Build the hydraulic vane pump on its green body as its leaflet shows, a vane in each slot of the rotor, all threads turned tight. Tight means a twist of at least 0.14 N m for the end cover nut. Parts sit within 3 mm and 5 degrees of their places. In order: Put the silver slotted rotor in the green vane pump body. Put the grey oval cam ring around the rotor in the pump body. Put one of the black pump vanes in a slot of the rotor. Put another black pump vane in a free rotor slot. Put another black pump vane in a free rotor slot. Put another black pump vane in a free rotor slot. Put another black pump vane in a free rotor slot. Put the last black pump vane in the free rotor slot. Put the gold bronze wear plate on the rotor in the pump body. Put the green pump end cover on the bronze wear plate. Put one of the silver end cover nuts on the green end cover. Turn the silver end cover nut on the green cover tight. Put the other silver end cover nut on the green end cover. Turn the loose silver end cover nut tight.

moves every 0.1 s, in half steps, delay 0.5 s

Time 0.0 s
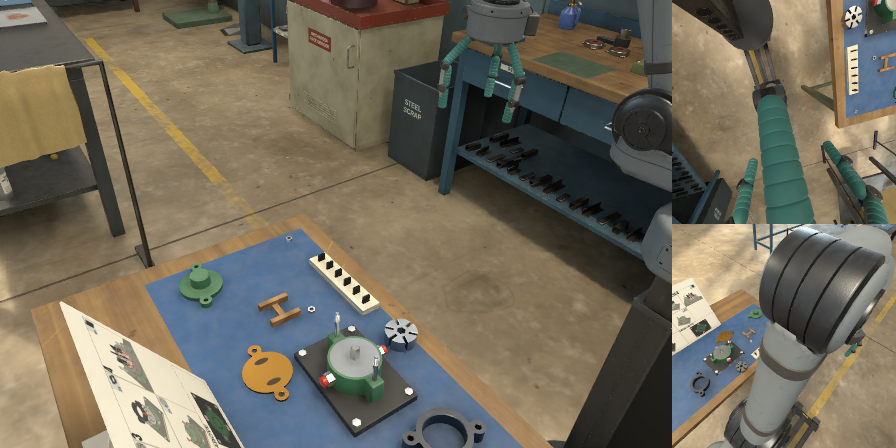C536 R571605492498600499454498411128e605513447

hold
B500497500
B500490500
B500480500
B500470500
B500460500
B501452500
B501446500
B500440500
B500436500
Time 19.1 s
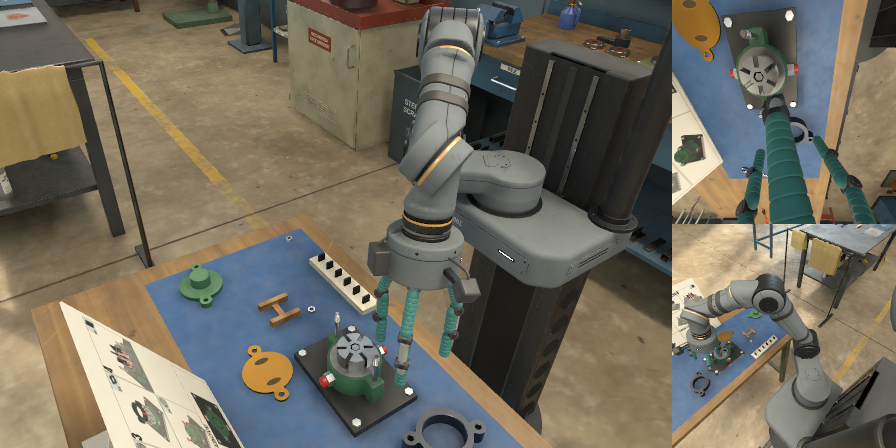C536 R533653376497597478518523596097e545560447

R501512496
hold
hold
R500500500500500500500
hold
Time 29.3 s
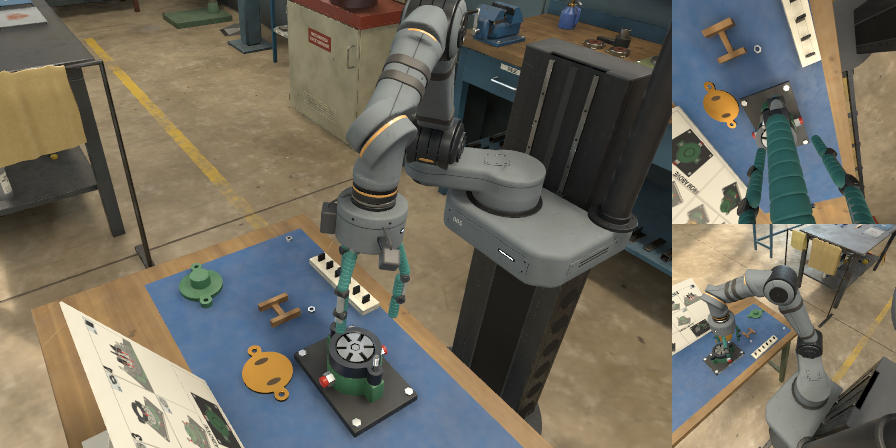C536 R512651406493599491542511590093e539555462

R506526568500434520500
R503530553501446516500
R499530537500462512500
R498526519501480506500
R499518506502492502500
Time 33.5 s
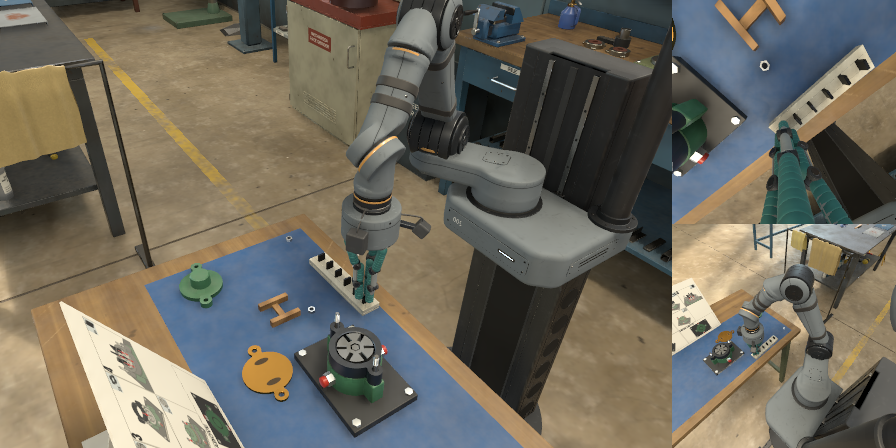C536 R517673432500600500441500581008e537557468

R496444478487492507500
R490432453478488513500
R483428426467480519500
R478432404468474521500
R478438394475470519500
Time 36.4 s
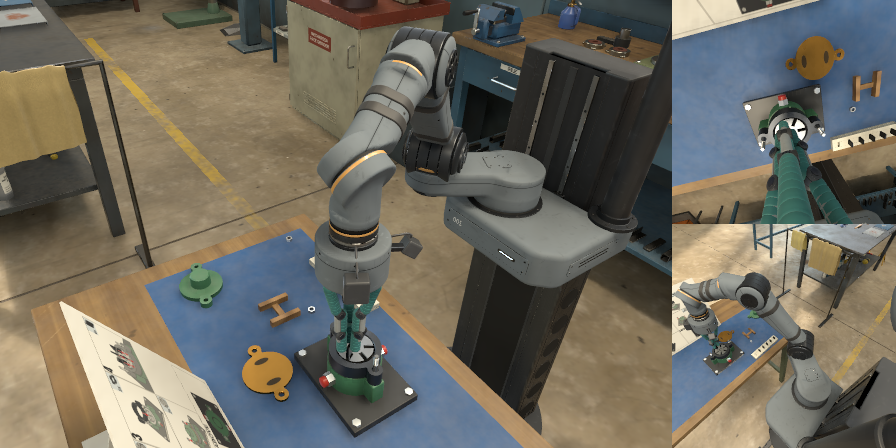C536 R507654385500600501410500544007e531565436

R500510500
R500510500
R500510500
R500510500
R500508500
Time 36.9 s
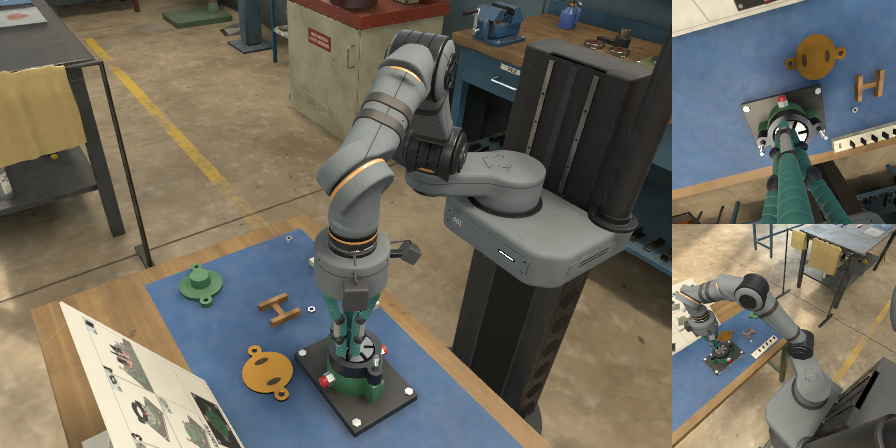C536 R507656385500600501411500545007e530566435

hold
hold
hold
R500500500500500500512
hold
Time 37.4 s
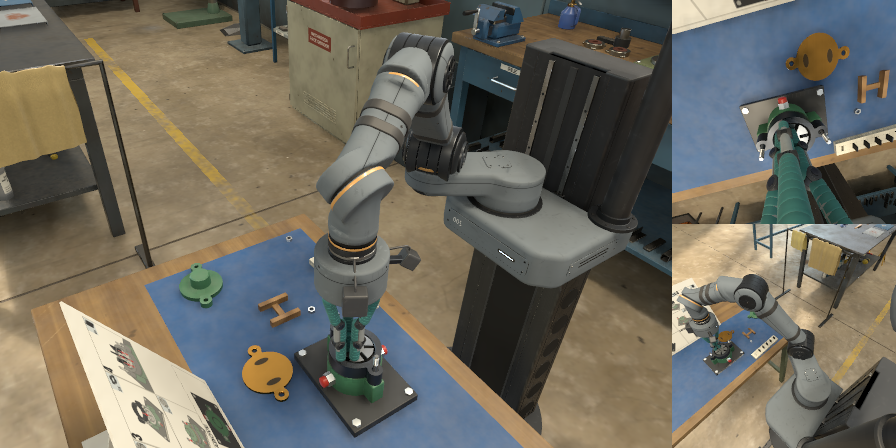C536 R507659385500600501410500545007e530567435

hold
hold
R498492502
R499474504500498500500
R506458527496492503500
R511452563491480508500
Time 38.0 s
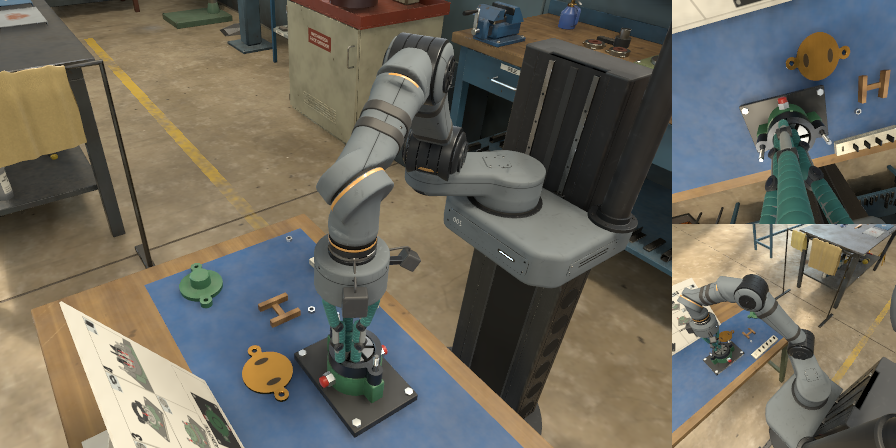C536 R507659385500600501411500545019e530567435

R516458599490472510500
R518474617488468513500
R517494621489464515500
R517508623491464516500
R518516619491466516500
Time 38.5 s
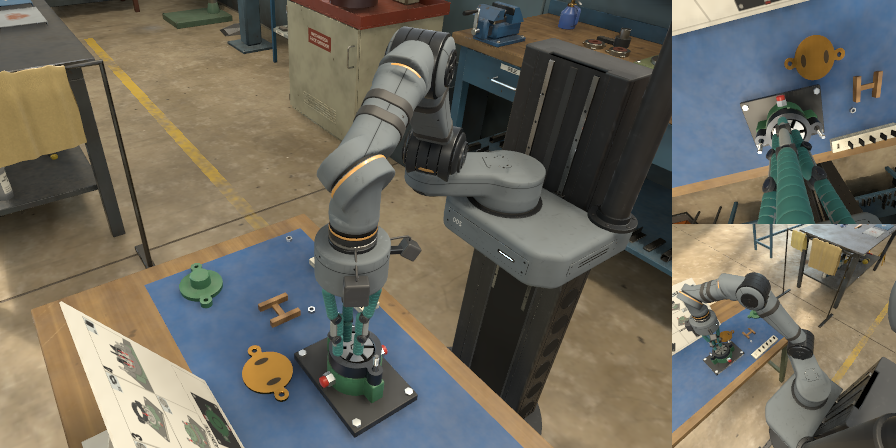C536 R508653389498600499409499541019e533561445

R516526609493468516500
R510532590497474513500
R505538566498480509500
R500536541499486506500
R498528519
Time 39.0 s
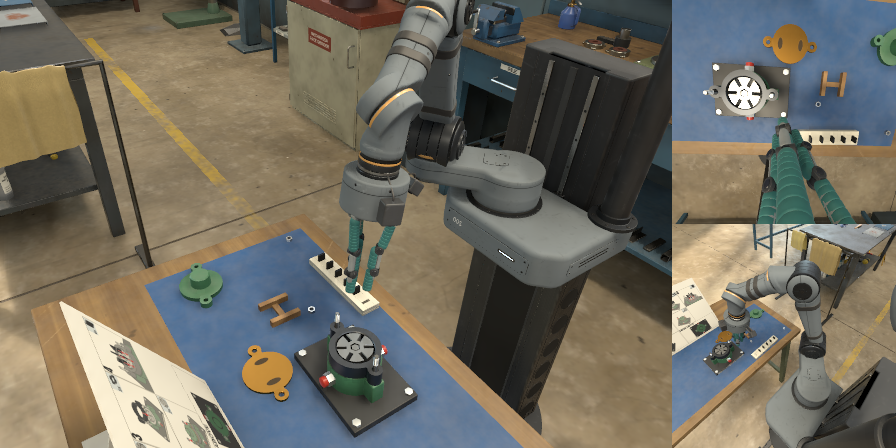C536 R512650420486598485401488511019e546551482

R499518504500498500500
hold
hold
hold
R500500500
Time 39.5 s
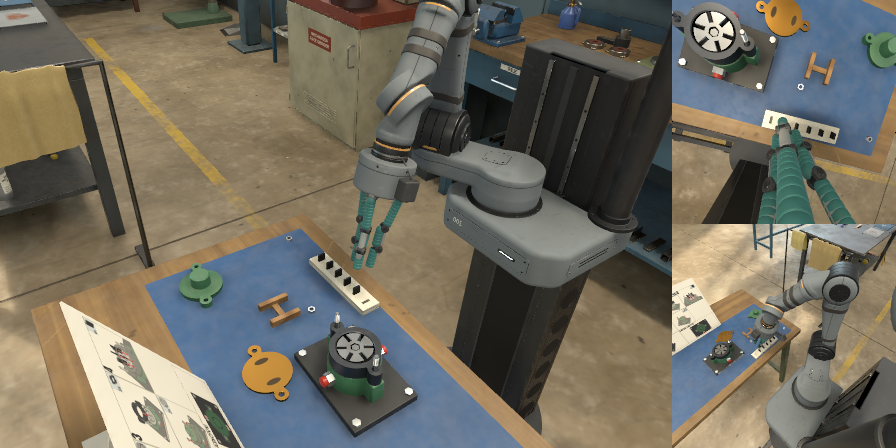C536 R514658439480595478403477492019e552550493

hold
hold
R498510498509500494500
R495522497518500486500
R494534493526500478500
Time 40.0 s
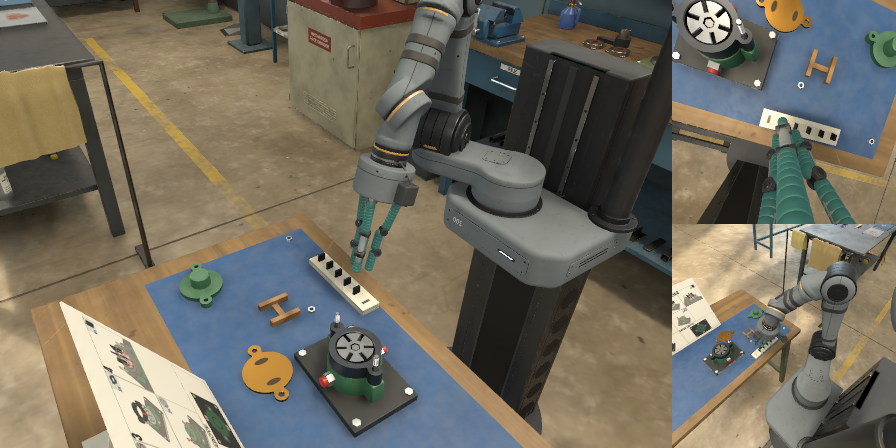C536 R514660439480595477403478491019e551550493

R496540493529500474500
R497540495523500481500
R497536496514500489500
R500526500
R500518502
R500510500
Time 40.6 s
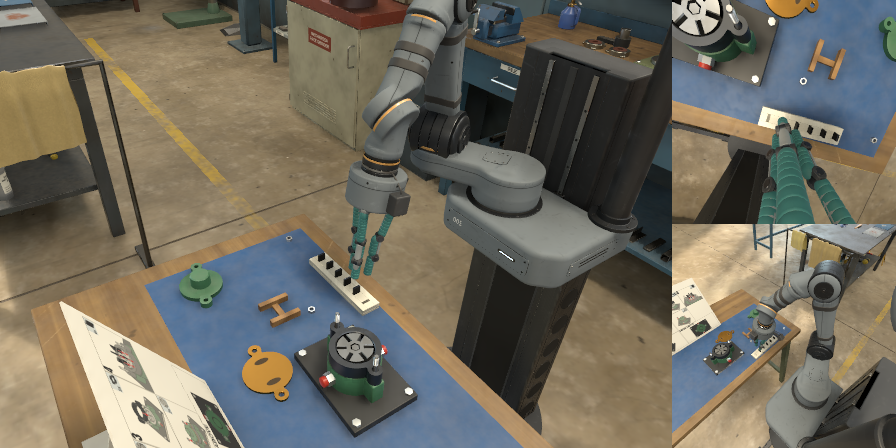C536 R513665438492599491401491489019e541553478

hold
hold
hold
R500500502500500500480
hold
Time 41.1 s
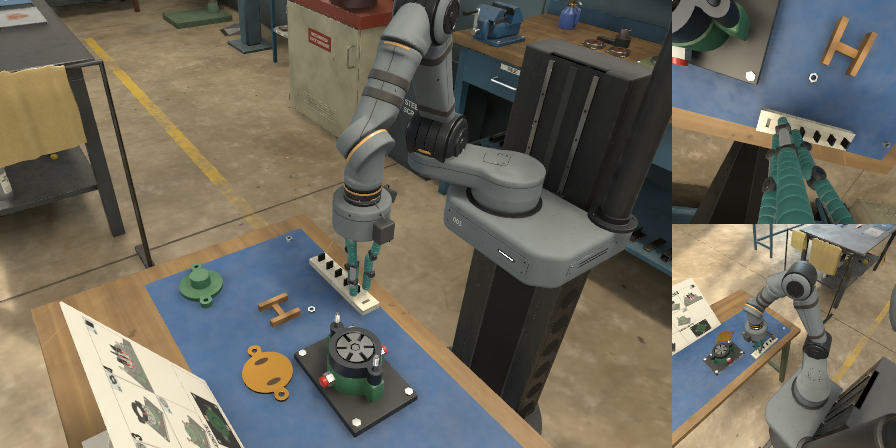C536 R513673437500600501401500489019e536556470

R500500500
hold
hold
hold
hold
hold
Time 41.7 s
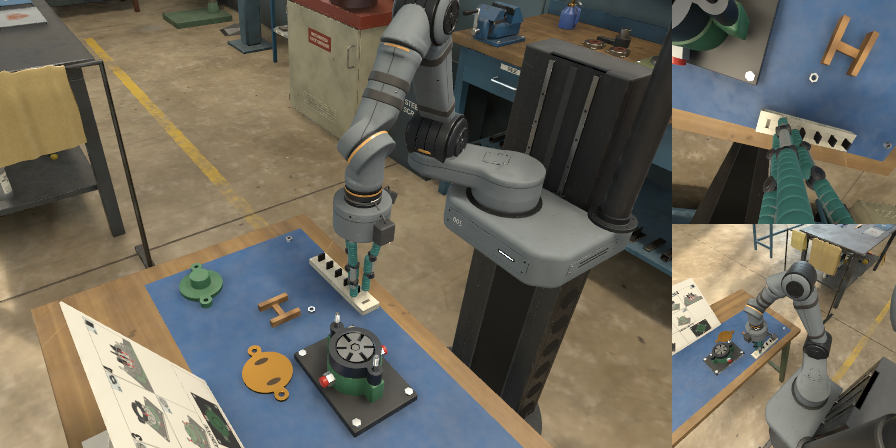C536 R513673437500600500401500489010e536556470

R500498500
R500486500
R499472496498500500500
R500452480491494506500
R499436457480486512500
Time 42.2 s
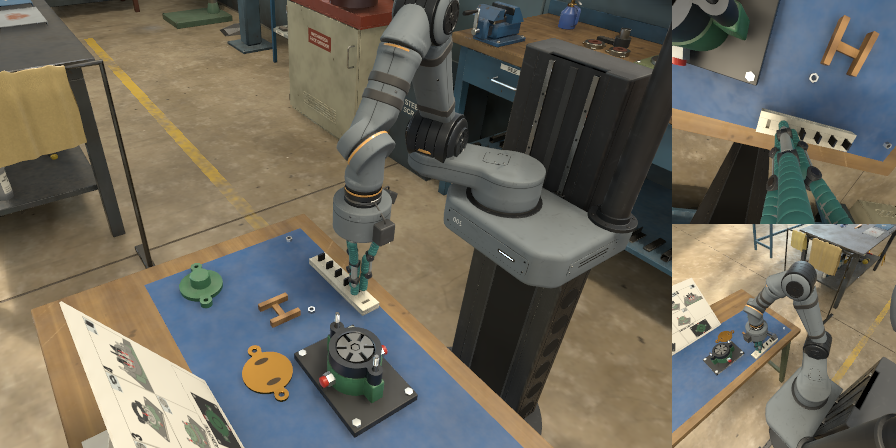C536 R513673437500600500401500489008e536556470

R499430427473476518500
R498434400469470519500
R501444384484464513500
R502458381502462508500
R501476394520466498500
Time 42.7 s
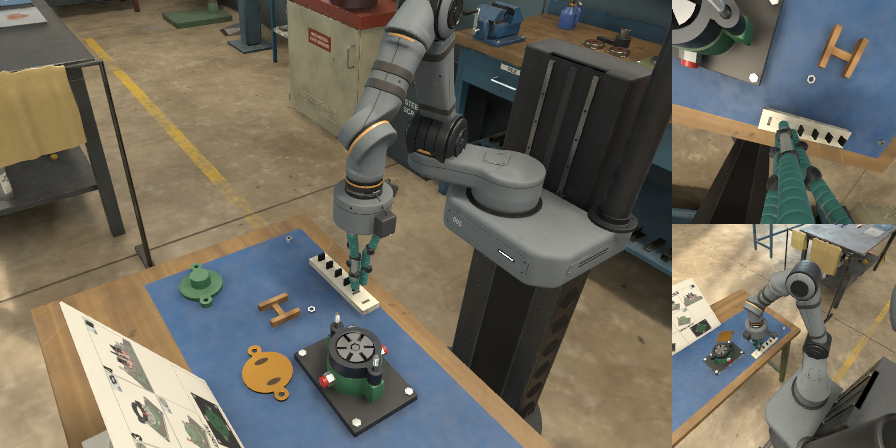C536 R513665434497600495401496486007e541553477

R500492412531470490500
R501508436528478488500
R502520459523486491500
R502522481513494495500
R501518494504498499500
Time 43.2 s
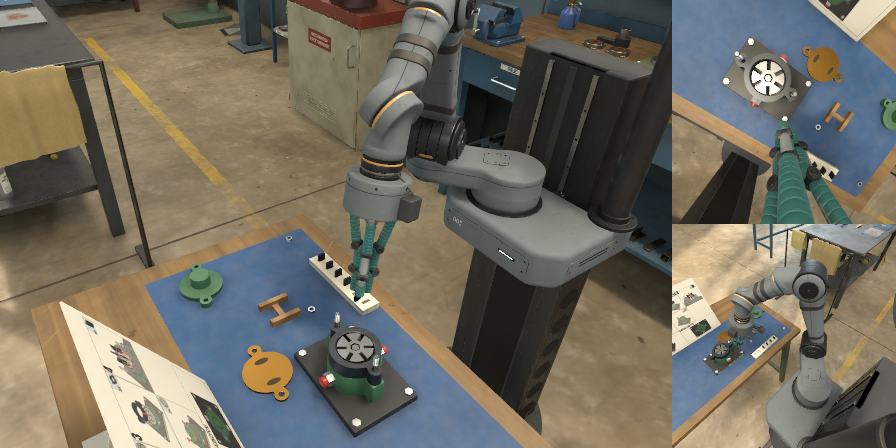C536 R513650407490598481411483458007e541553466

R498510500
hold
hold
hold
hold
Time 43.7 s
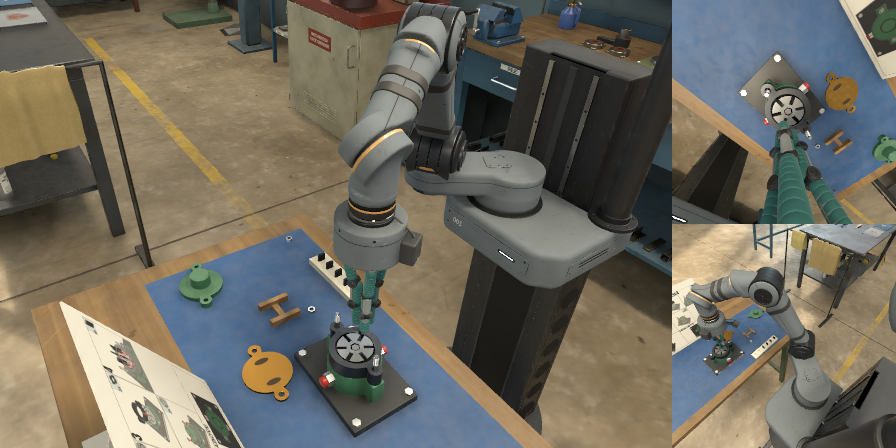C536 R513653394500600501417501444007e535559445

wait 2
R502502500
R502502502502498500500
R502504502
R502508500
R502510500
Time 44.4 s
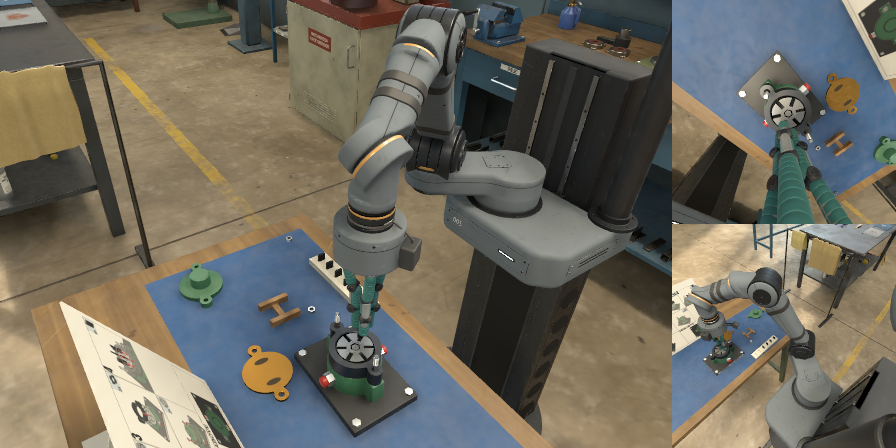C536 R513654394500600500417500444007e535559445

R500510500
R500510500
R500512502
R500510502
R500510502
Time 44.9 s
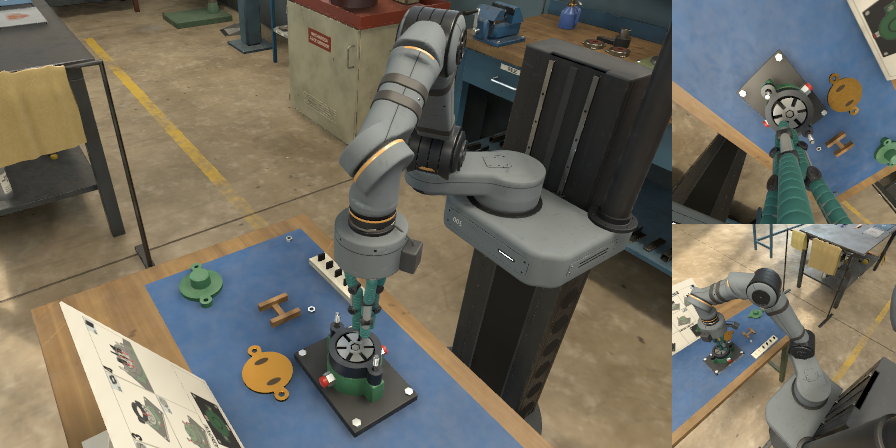C536 R513655394500600501418500443007e535560444

R500510502
R500508502
R500506500
R502504500
hold
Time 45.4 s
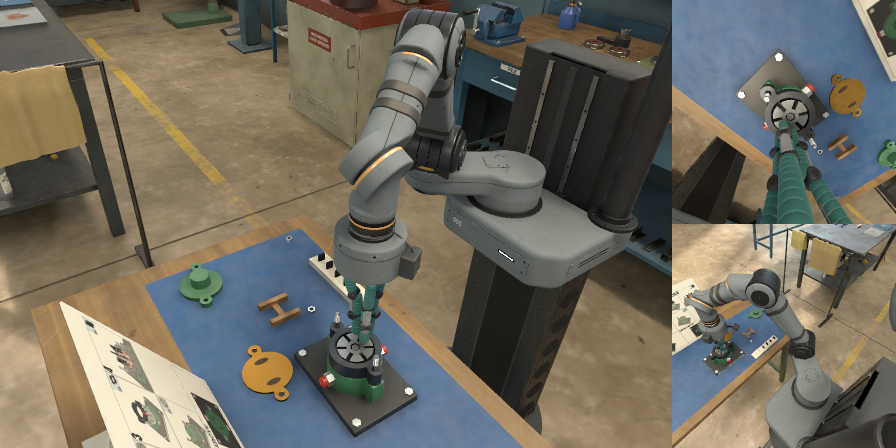C536 R513658394500600501418500443007e535560444

hold
hold
R500500502500500500512
hold
hold
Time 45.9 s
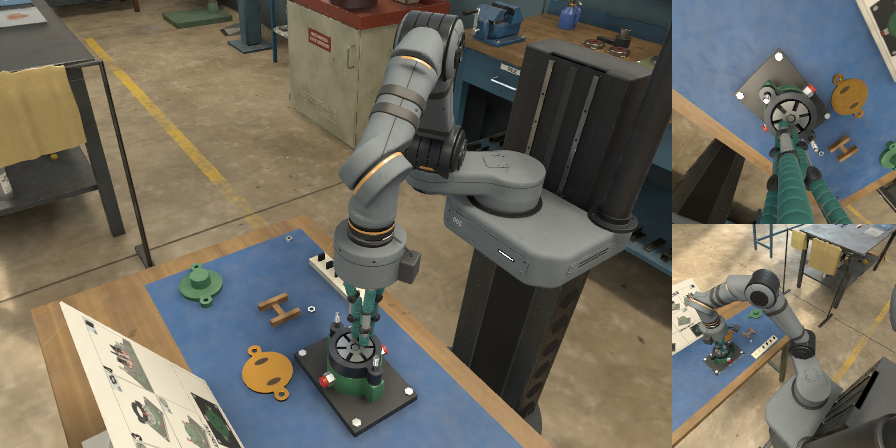C536 R513659394500600501418500443007e534561443

hold
hold
hold
R498494500
R498478502500502500500
R499462525496508503500
